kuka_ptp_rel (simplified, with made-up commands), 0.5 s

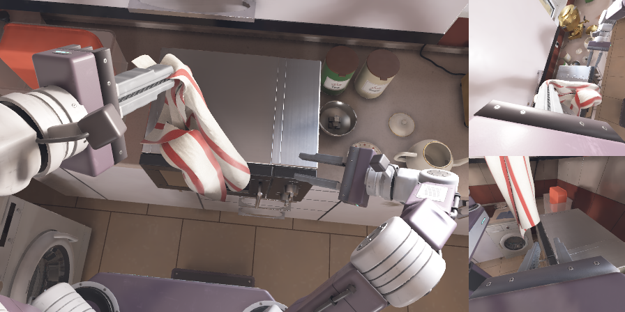R joints 43 37 98 52 88 28, 421 -231 1320, 23 85 -47, 97 -17 17, 35. L joints -35 -3 45 -5 86 -63, 384 4 1721, 70 -38 -61, -68 -8 -73, 3. Torso joints 918. Camera 158 -109 2122, 32 4 -95, 10 -99 0

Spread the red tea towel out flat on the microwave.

L: PTP_REL {A1 -0.04, A2 0.05, A3 -0.06, A4 -0.03, A5 0.02, A6 0.02}
L: GRIP(0.0)
